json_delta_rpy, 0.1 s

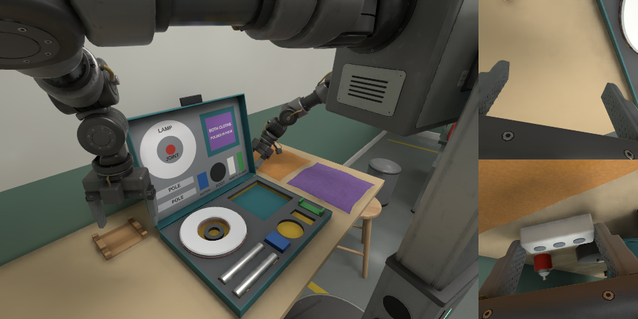R 565 95 27, 0 64 -76, -100 0 0, 73. L 239 598 182, 0 0 -100, -41 -91 0, 100. Base. Camera -225 582 546, 77 -43 -47, -48 -88 2

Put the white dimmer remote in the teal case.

{"right": {"position": {"x": 0.9, "y": -2.6, "z": 5.0}, "grip": 0.61}}
